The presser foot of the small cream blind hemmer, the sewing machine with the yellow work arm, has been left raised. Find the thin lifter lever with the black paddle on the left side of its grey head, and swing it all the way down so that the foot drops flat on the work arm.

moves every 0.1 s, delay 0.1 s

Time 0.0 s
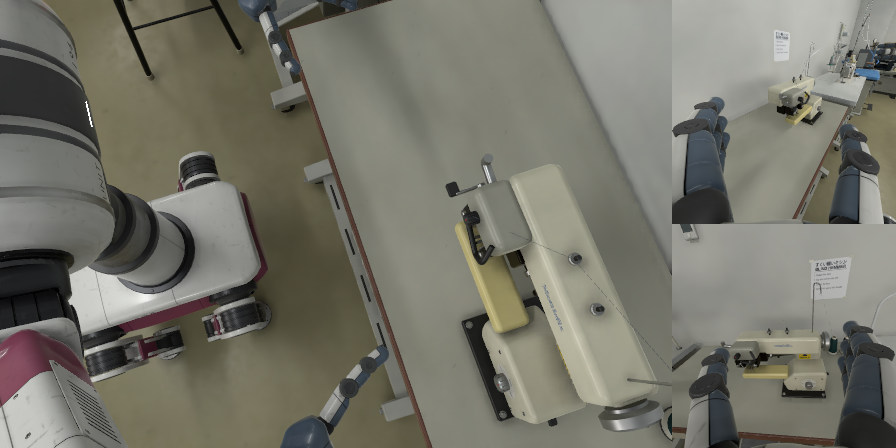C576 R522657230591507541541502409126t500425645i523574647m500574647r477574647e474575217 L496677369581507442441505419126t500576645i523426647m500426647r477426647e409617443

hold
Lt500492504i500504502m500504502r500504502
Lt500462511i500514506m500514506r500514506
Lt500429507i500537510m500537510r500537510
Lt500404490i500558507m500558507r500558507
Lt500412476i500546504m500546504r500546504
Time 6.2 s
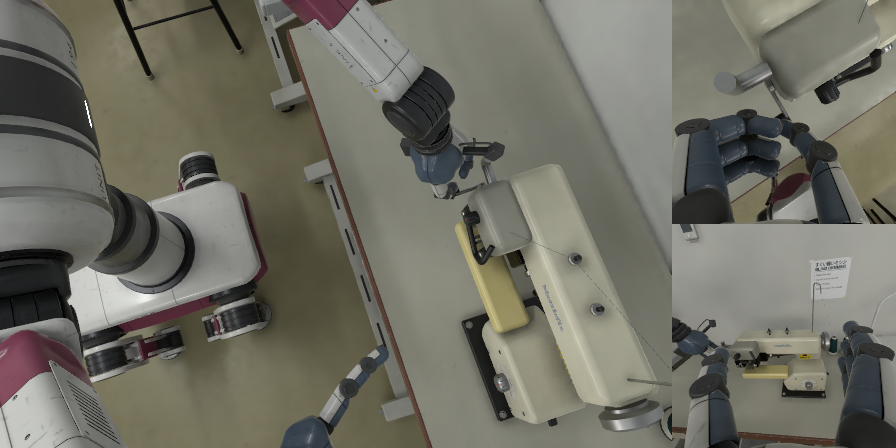C576 R522657230591507541541502409126t500425645i523574647m500574647r477574647e474575217 L551707316538591481469493405000t500500645i523489608m500489608r477489608e468618364

L504513504496503493500
L505512504496503493500
L505511504496503493500
L506510504496502493500
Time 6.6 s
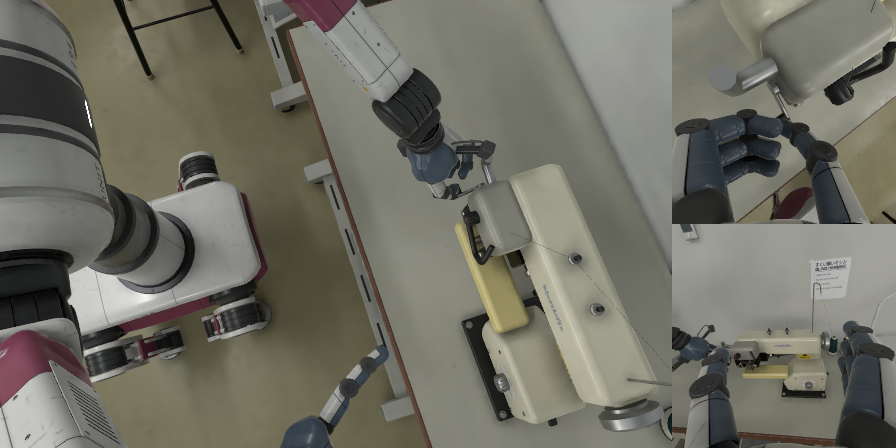C576 R522657230591507541541502409126t500425645i523574647m500574647r477574647e474575217 L552712317546586475465492407000t500500645i523489608m500489608r477489608e468620367

L507508504496502493500
L508507505496502493500
L509507505496503493500
L509506505497503493500
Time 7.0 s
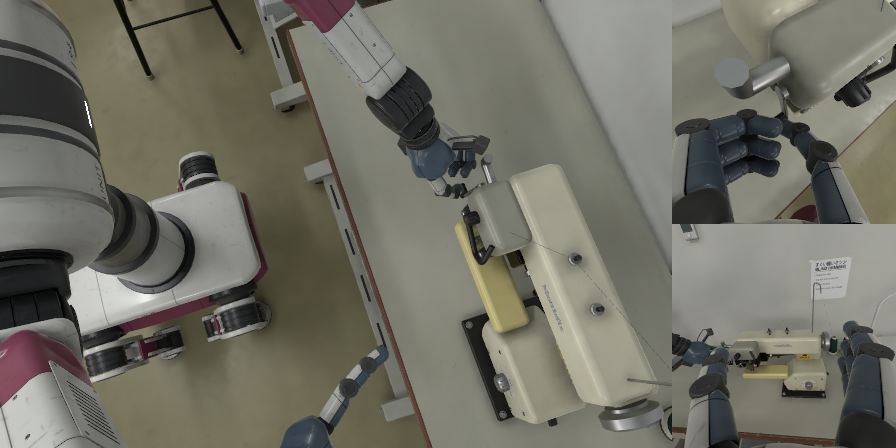C576 R522657230591507541541502409126t500425645i523574647m500574647r477574647e474575217 L555715318553579469461490408000t500501645i523489608m500489608r477489608e468623370

L508504504497502494500
L504502502
hold
L500500500
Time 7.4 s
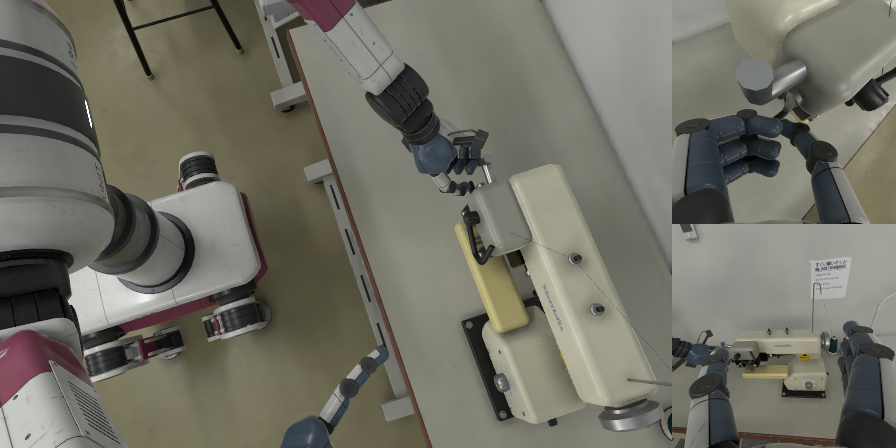C576 R522657230591507541541502409126t500425645i523574647m500574647r477574647e474575217 L558717320558573464457490410000t500500645i523489608m500489608r477489608e469627372

hold
hold
L491497500501500501500
L481494501502499503500
L470487503503499506500
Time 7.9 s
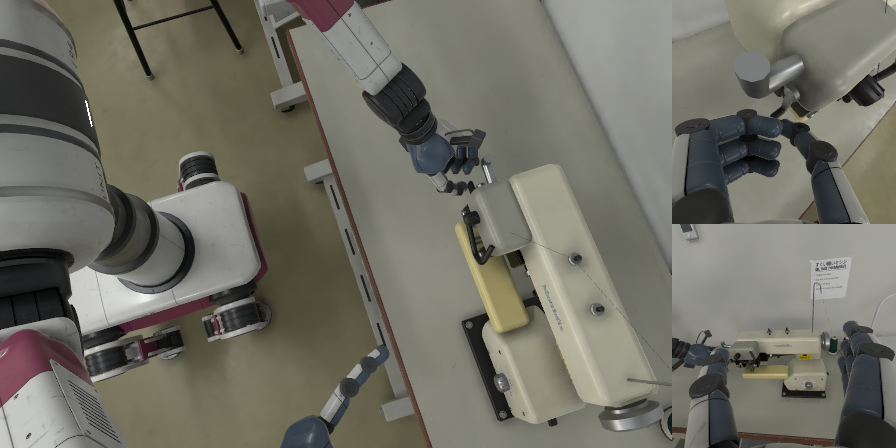C576 R522657230591507541541502409126t500425645i523574647m500574647r477574647e474575217 L556716320557574465458490410000t500500645i523489608m500489608r477489608e469625371

L463481506504498508500
L461475509505498509500e485451494
L462472509506498509500e483456504
L464470509505499510500e482462513
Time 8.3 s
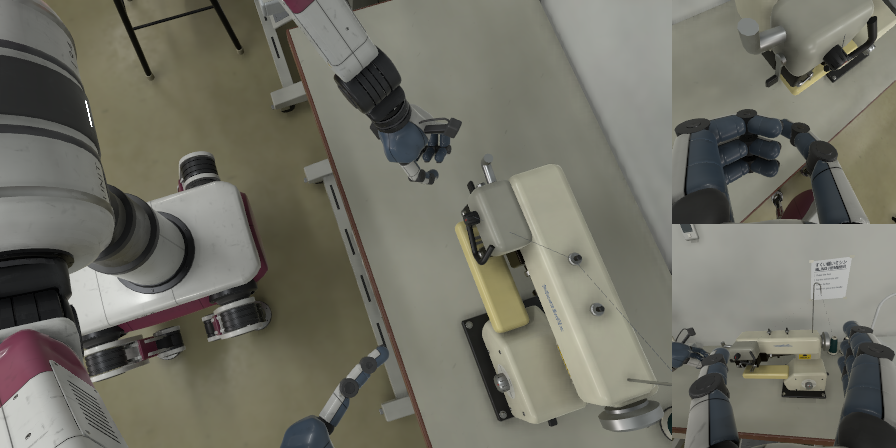C576 R522657230591507541541502409126t500425645i523574647m500574647r477574647e474575217 L541708323550582471461491408000t500500645i523489608m500489608r477489608e464605366

L468468510505499509500e483469519
L474474509504499508500e485477520
L482480507503499506500e489485516
L490489503e494492509
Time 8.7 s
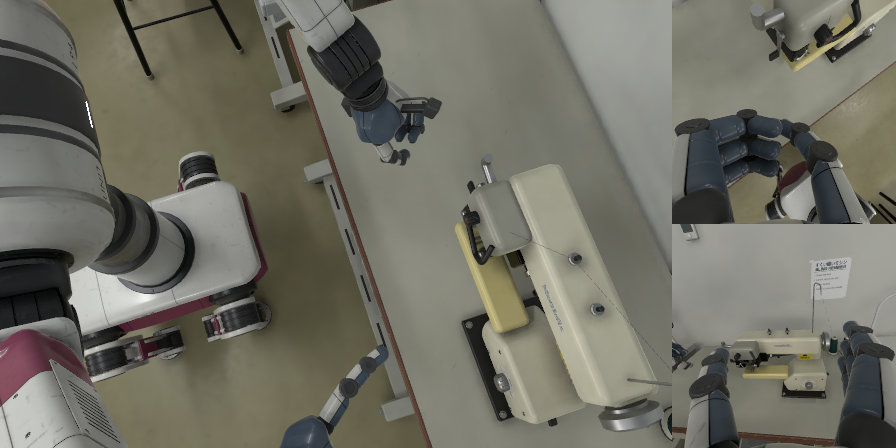C576 R522657230591507541541502409126t500425645i523574647m500574647r477574647e474575217 L529696327542588478464493407000t500500645i523489608m500489608r477489608e456591371

hold
hold
hold
hold
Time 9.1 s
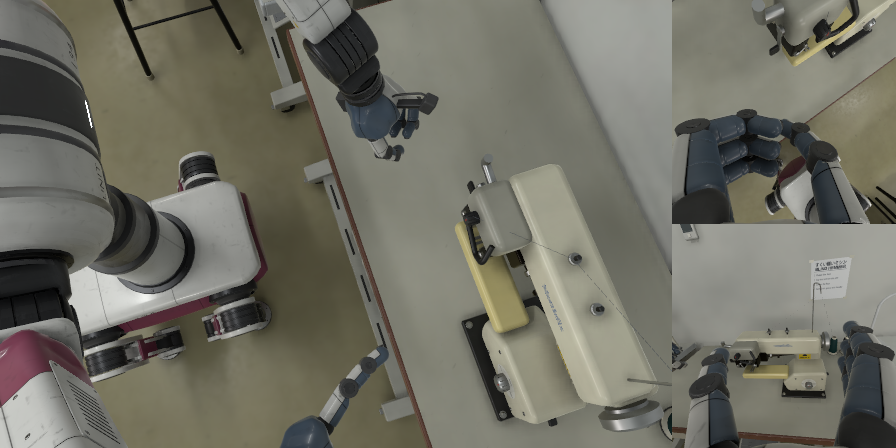C576 R522657230591507541541502409126t500425645i523574647m500574647r477574647e474575217 L527694328540589478465493407000t500500645i523489608m500489608r477489608e455589373

hold
hold
hold
hold
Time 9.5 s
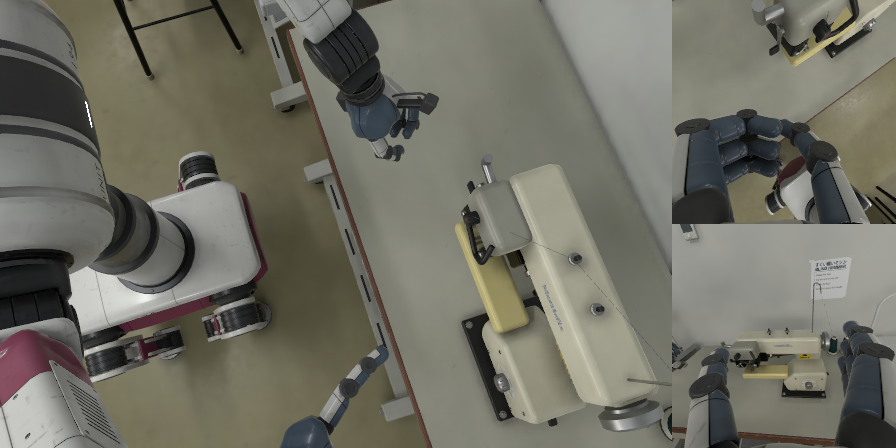C576 R522657230591507541541502409126t500425645i523574647m500574647r477574647e474575217 L527694328540589478465493407000t500500645i523489608m500489608r477489608e455589373

hold
hold
hold
hold
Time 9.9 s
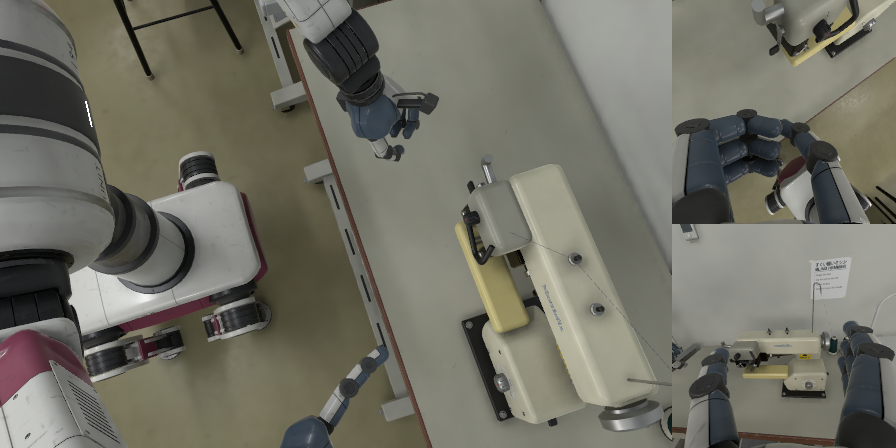C576 R522657230591507541541502409126t500425645i523574647m500574647r477574647e474575217 L527694328540589478465493407000t500500645i523489608m500489608r477489608e455589373

done
